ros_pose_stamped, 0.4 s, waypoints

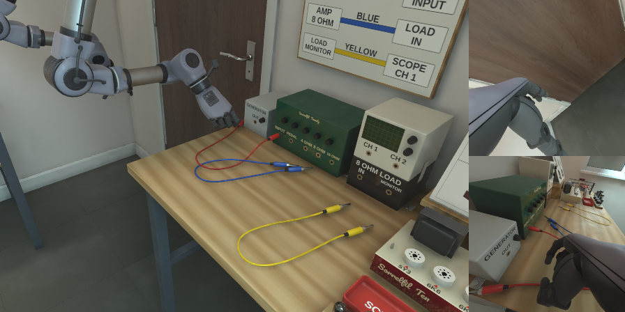R 295 -367 55, 43 10 -90, -7 -99 -14, 13, tips 15 27 109, 23 66 109, 5 44 74, -11 40 66, -27 38 59. L 194 245 -25, -12 32 -94, -99 -11 9, 96, tips 15 12 123, 26 -105 124, 5 -106 125, -16 -106 122, -40 -102 103. Base. Camera -325 -1095 542, 56 63 -54, 76 -65 3
right_pose: {position: {x: 0.2949, y: -0.3667, z: 0.0547}, orientation: {x: -0.973, y: 0.049, z: -0.216, w: 0.062}}
right_gripper: {position: 0.0134}
right_thumb: {thumb_x: 0.0151, thumb_y: 0.0265, thumb_z: 0.1085}
right_index: {index_x: 0.0226, index_y: 0.0662, index_z: 0.1095}
right_middle: {middle_x: 0.0050, middle_y: 0.0437, middle_z: 0.0740}
right_ring: {ring_x: -0.0113, ring_y: 0.0397, ring_z: 0.0662}
right_little: {little_x: -0.0271, little_y: 0.0377, little_z: 0.0594}
left_pose: {position: {x: 0.1943, y: 0.2454, z: -0.0250}, orientation: {x: -0.728, y: 0.663, z: 0.154, w: 0.079}}
left_gripper: {position: 0.0960}
left_thumb: {thumb_x: 0.0150, thumb_y: 0.0120, thumb_z: 0.1231}
left_index: {index_x: 0.0259, index_y: -0.1054, index_z: 0.1244}
left_middle: {middle_x: 0.0050, middle_y: -0.1062, middle_z: 0.1253}
left_ring: {ring_x: -0.0161, ring_y: -0.1063, ring_z: 0.1217}
left_little: {little_x: -0.0397, little_y: -0.1020, little_z: 0.1032}
base: {forward: 0.0000, left: 0.0000, turn_left: 0.000}

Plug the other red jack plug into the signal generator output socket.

right_pose: {position: {x: 0.2940, y: -0.3609, z: 0.0515}, orientation: {x: -0.973, y: 0.041, z: -0.216, w: 0.064}}
right_gripper: {position: 0.0135}
right_thumb: {thumb_x: 0.0157, thumb_y: 0.0259, thumb_z: 0.1085}
right_index: {index_x: 0.0225, index_y: 0.0667, index_z: 0.1091}
right_middle: {middle_x: 0.0050, middle_y: 0.0434, middle_z: 0.0739}
right_ring: {ring_x: -0.0116, ring_y: 0.0396, ring_z: 0.0663}
right_little: {little_x: -0.0274, little_y: 0.0376, little_z: 0.0595}
left_pose: {position: {x: 0.1945, y: 0.2447, z: -0.0251}, orientation: {x: -0.728, y: 0.663, z: 0.153, w: 0.079}}
base: {forward: 0.0001, left: 0.0000, turn_left: 0.000}
